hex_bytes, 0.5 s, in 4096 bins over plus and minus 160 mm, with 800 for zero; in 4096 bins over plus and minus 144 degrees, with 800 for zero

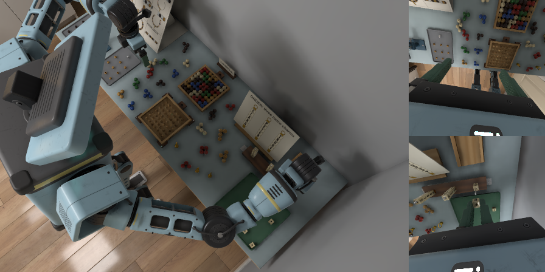R 264 1149 224, -1 100 0, 71 1 -70, 15. L -276 1019 685, 0 100 0, 58 0 -82, 110. Base. Camera 1310, -3 94 33, 100 3 0

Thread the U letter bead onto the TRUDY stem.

8837EF810800800800FFF800800800800800800000800800800
